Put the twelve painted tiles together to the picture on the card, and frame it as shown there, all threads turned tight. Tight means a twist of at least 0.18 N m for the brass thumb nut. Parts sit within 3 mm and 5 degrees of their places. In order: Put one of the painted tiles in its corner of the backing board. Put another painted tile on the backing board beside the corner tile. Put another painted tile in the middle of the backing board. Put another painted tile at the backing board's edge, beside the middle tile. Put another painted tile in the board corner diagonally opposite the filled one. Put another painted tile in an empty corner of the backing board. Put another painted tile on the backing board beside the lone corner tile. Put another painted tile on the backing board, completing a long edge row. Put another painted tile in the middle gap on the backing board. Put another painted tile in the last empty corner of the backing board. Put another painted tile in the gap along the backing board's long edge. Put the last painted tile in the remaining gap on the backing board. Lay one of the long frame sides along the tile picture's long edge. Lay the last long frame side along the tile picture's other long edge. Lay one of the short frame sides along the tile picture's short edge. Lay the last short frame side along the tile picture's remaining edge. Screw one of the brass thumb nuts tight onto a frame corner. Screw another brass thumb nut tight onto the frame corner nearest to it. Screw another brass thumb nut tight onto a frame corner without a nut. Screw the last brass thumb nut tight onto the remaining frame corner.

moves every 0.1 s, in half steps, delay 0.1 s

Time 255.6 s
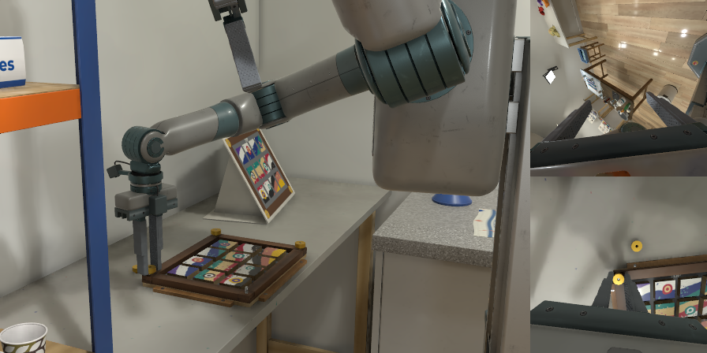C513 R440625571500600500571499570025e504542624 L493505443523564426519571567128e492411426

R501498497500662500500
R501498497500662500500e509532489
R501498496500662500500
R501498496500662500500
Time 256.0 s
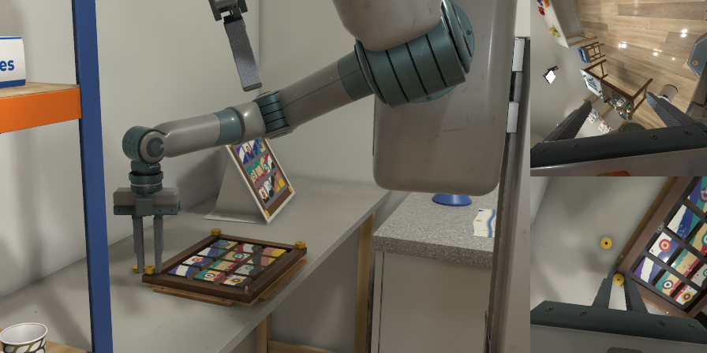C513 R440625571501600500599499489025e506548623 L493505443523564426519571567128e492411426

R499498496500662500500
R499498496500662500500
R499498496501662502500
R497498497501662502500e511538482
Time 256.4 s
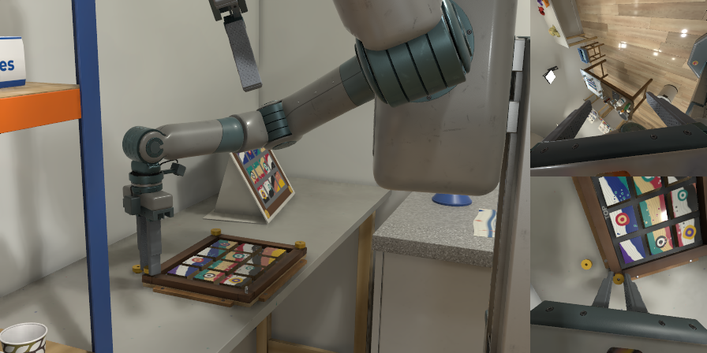C513 R441625571501600500564499423025e508554621 L493505443523564426519571567128e492411426

R497498497501662502500
R497496499501662502500
R497496499501662502500
R497496499501662502500
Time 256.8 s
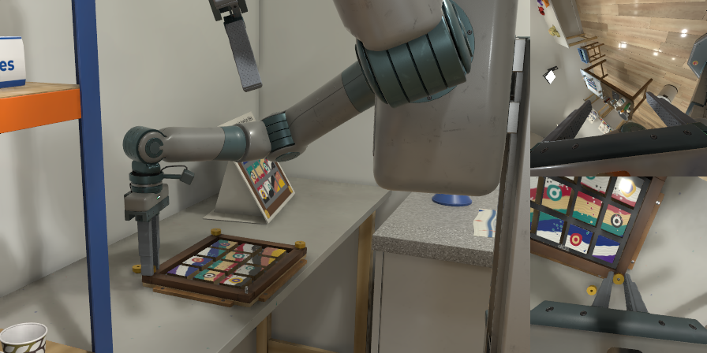C513 R441625570501600500480500402025e511560618 L493505443523564426519571567128e492411426

R497496499501662502500e511544469
R498496501501662502500
R498496501501660502500
R498496501501648502500
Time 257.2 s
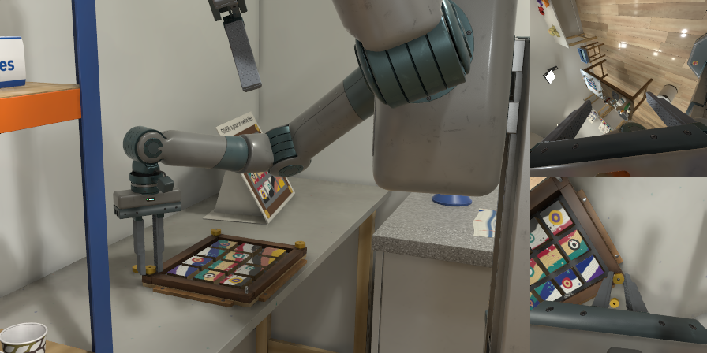C513 R441625570500600500407500463025e513568613 L493505443523564426519571568128e492411426

R498496501501628502500
R498496501501562502500e501514485
R500496500501486502510
R500496500501418502507
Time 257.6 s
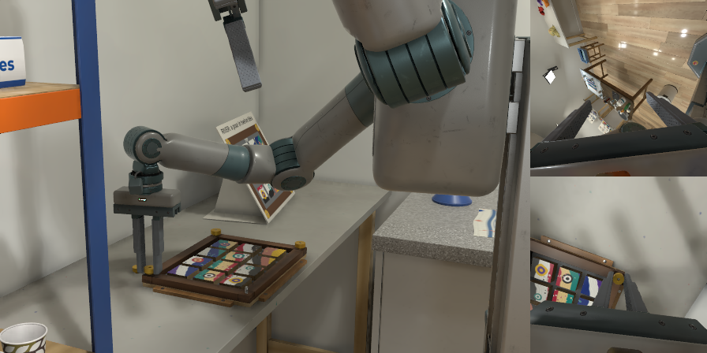C513 R440625570500600500402500521025e515574608 L493505443523564426519571568128e492411426

R501496502501374502500
R502498499500352500500
R502498499500342500500
R502498499500340500500e482446534
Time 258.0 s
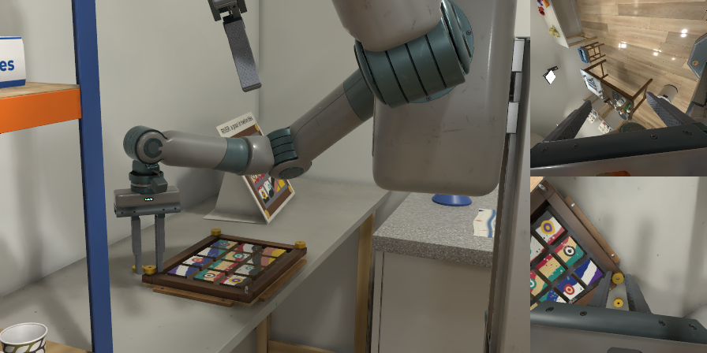C513 R440625570500600500410500457032e513569613 L493505443523564426519571567128e492411426

R502498499500338500500
R502498499499338498500
R504498499499338498500
R502498499499340498500
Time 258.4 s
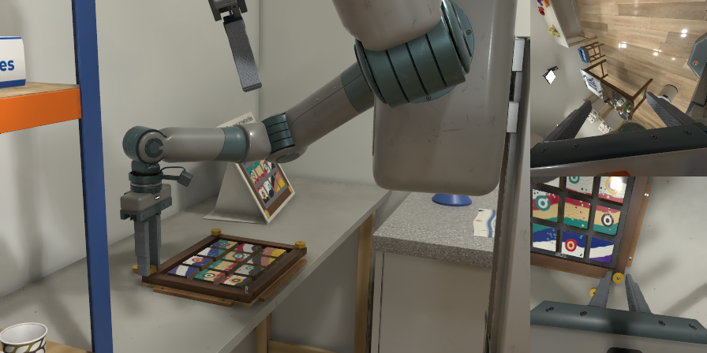C513 R440625570500600500477500403032e511561618 L493505443523564426519571567128e492411426

R503498501500340500500
R502498499500338500500
R502496499500338500500
R504496499500338500500
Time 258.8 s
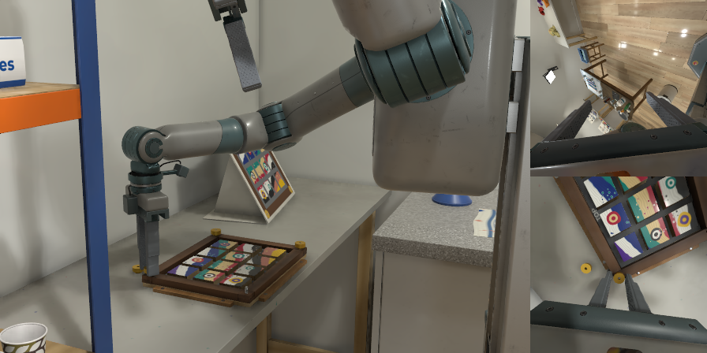C513 R440625570500600500560500420032e509555621 L493505443523564426519571567128e492411426

R502498499500338500500e483458512
R502498499500338500500
R502498499500338500500
R502498499500338500500
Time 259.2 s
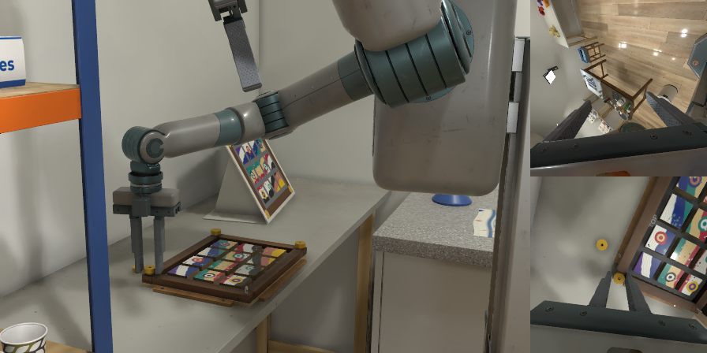C513 R440625570500600501599500485032e506548623 L493505443523564426519571567128e492411426

R502496499500338500500
R502498499499338498500
R502496499500340500500
R501498497500342500500
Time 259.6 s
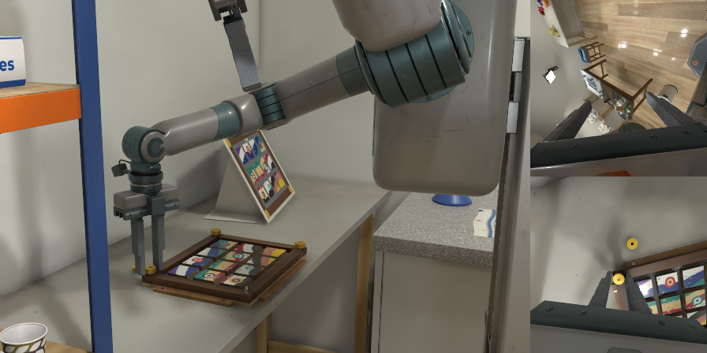C513 R440625571500600501574500568032e504543624 L493505443523564426519571567128e492411426

R501496497500344500500
R502498499500354500500e488470502
R502498499500372500500
R502498499500434500500
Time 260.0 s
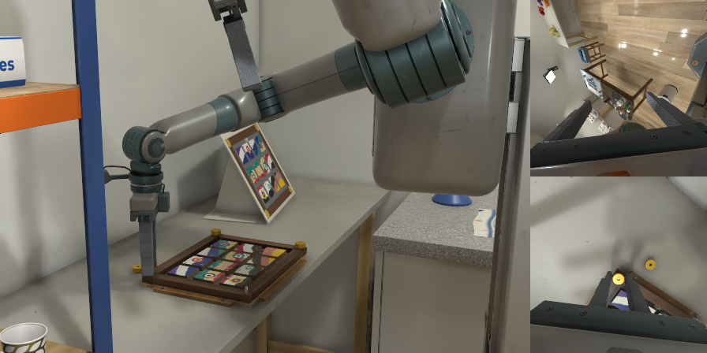C513 R440625570500600501488499599032e503539625 L493505443523564426519571567128e492411426

R502498499500508500468
R504498499499574498500
R502498499500618500500
R502498499500642500500
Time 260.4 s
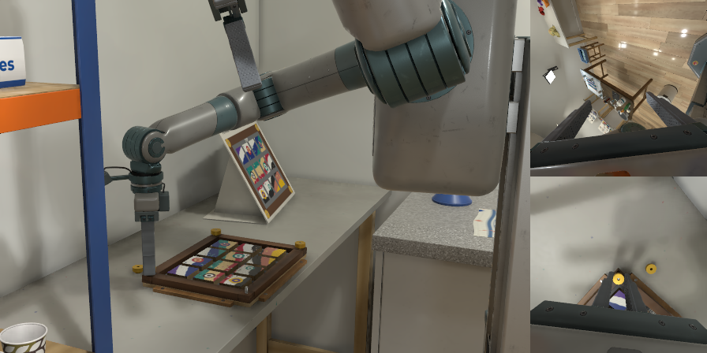C513 R440625570500600501483499599025e502538625 L493505443523564426519571567128e492411426

R502498499500654500500e506526494
R502498499500658500500
R501498497500660500500
R501498497500662500500
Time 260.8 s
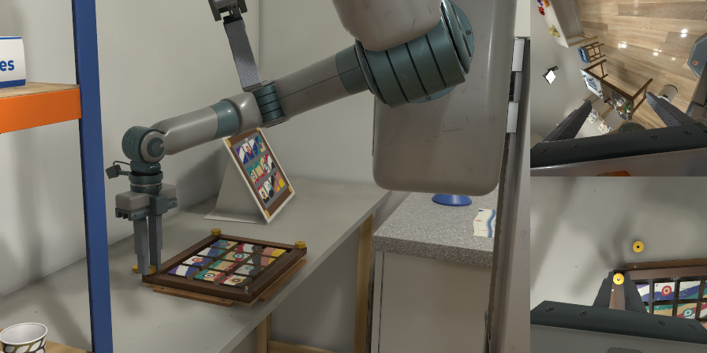C513 R440625571500600500568500574023e504542624 L493505443523564426519571567128e492411426

R501498497500662500500
R501498497500662500500
R501498497500662500500
R499498498500662500500e508532487
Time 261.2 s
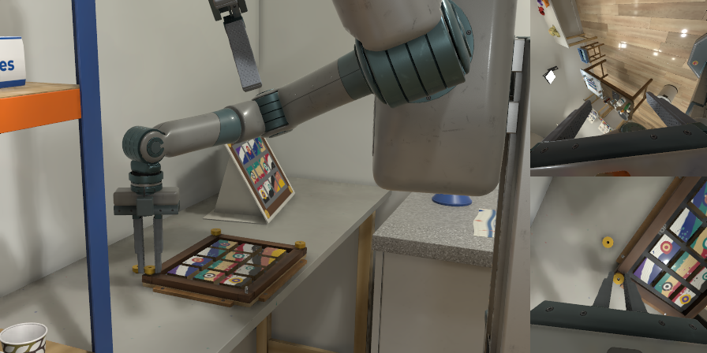C513 R440625571501600500600499494023e506547623 L493505443523564426519571567128e492411426

R499498498500662500500
R499498498500662500500
R499498498500662500500
R499498498500662500500
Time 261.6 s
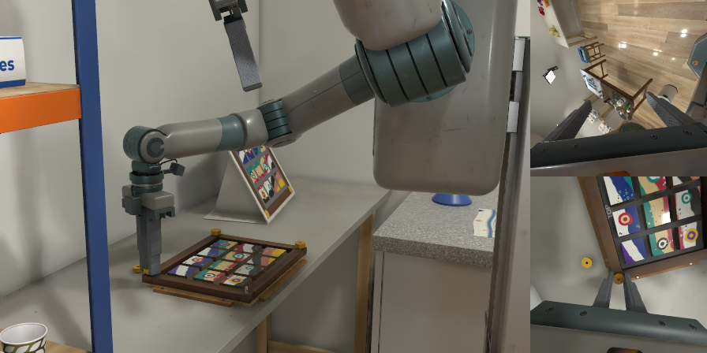C513 R441625571500600500559499419023e508553622 L493505443523564426519571567128e492411426

R499498498500662500500
R497498499500662500500e509540476
R497498499500662500500
R497498499500662500500
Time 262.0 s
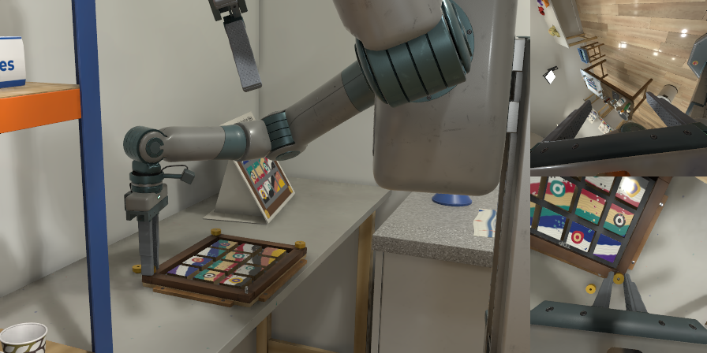C513 R441625570500600499474499403023e511560619 L493505443523564426519571567128e492411426

R497498499500662500500
R497496499500662500500
R498496501502662499500e509546463
R498496501502652499500
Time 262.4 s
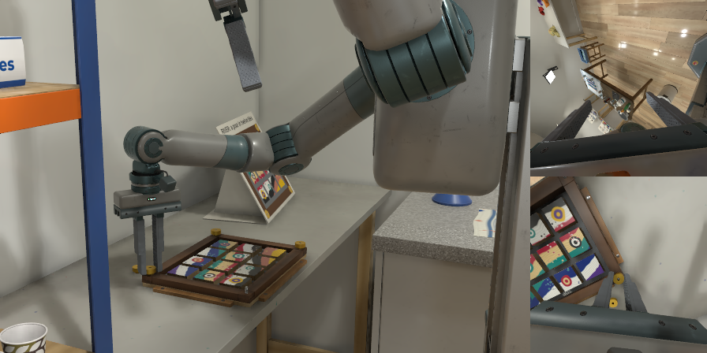C513 R441625570500600499409500459023e513567614 L493505443523564426519571567128e492411426

R498496501503636501500
R500496500501600502500
R500496500501560502500
hold
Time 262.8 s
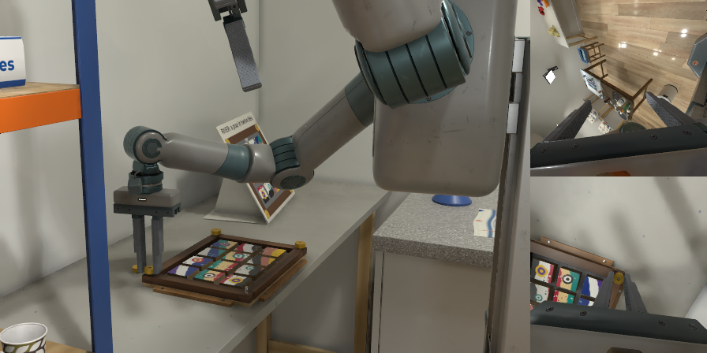C513 R440625570500600500404500526023e515574608 L493505443523564426519571568128e492411426

hold
hold
hold
R500496500501466502510
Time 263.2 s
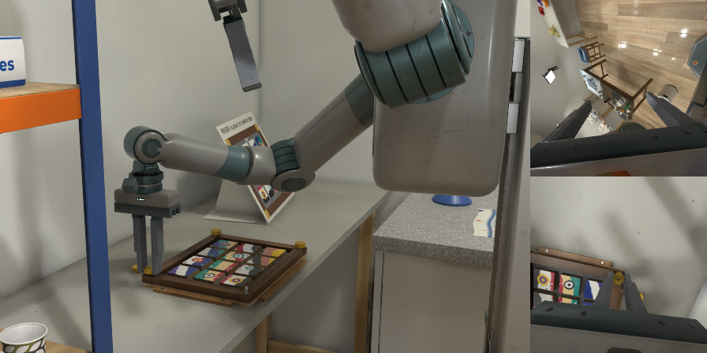C513 R440625570500600500406500534023e515575607 L493505443523564426519571568128e492411426

R500496500501428502508e489470525
R500496500501388502500
R502500499500364500500
R502498499500348500500
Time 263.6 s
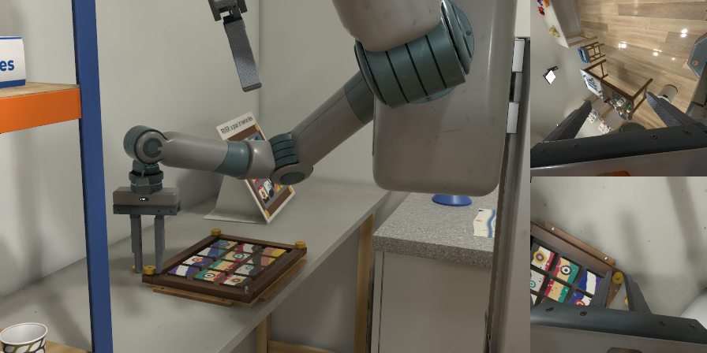C513 R440624570500600500400500495031e514572610 L493505443523564426519571567128e492411426

R504498499500342500500
R504498499500340500500
R502498499499340498500e482448527
R502498499499338498500
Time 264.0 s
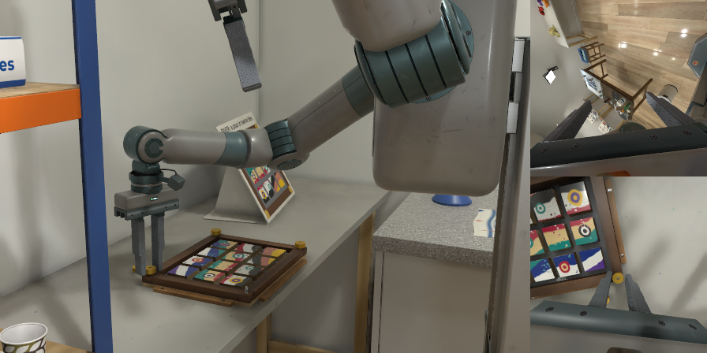C513 R440625570499600500430500428031e512565616 L493505443523564426519571567128e492411426

R502498499499338498500
R502498499500338500500
R503498501500338500500
R502496499500338500500
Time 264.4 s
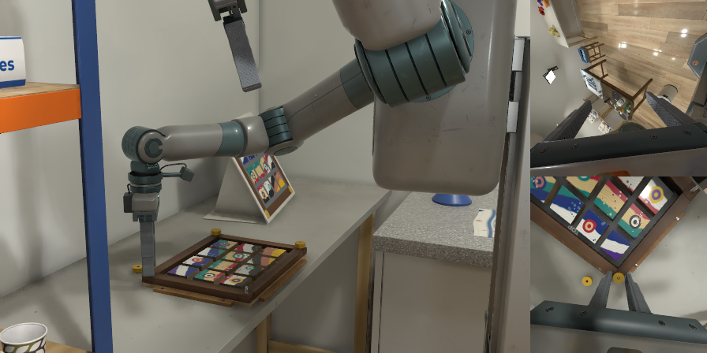C513 R440625570500600500523500403031e509557620 L493505443523564426519571567128e492410426

R504496499500338500500
R502496499500340500500
R502498499500340500500e483458512
R502498499500338500500
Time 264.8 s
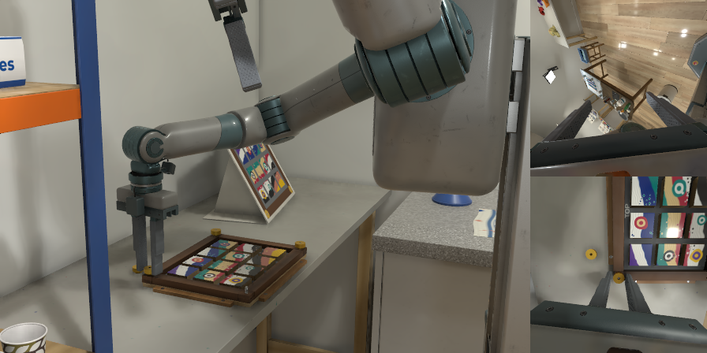C513 R440625570500600500590500456031e507551622 L493505443523564426519571567128e492410426

R502498499500338500500
R502498499500338500500
R502498499499338498500
R502498499500338500500
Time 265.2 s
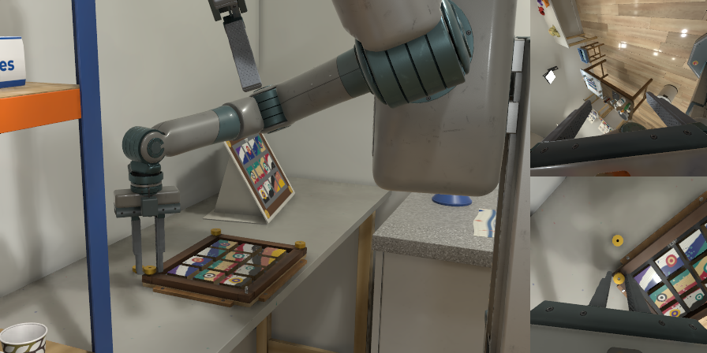C513 R440625570500600501591500542031e505545624 L493505443523564426519571567128e492411426

R502496499500338500500
R501496497500340500500
R502496499500344500500
R501498497500356500500e487472500
